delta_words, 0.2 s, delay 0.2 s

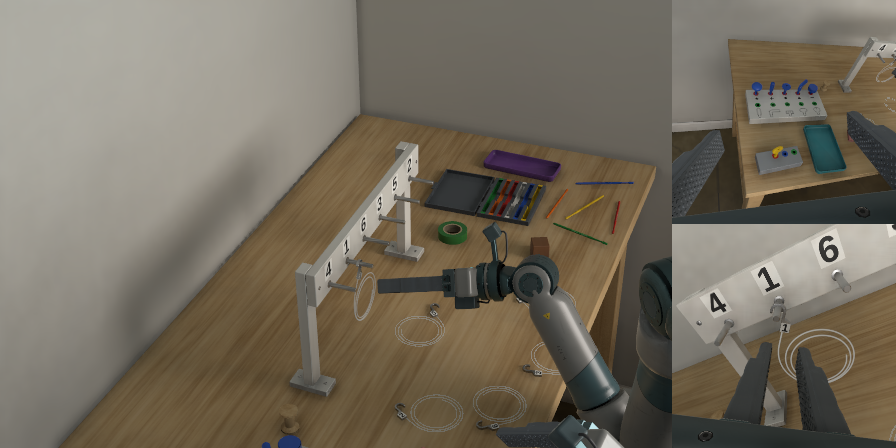R 37 1176 1568, -94 22 27, 35 56 75, 26. L 118 919 851, -56 57 60, 51 -33 79, 128. Camera 2155, -3 55 83, 100 5 0

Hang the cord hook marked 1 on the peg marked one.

R right 45 near 21 tipaway 0 L right 0 tipaway 0
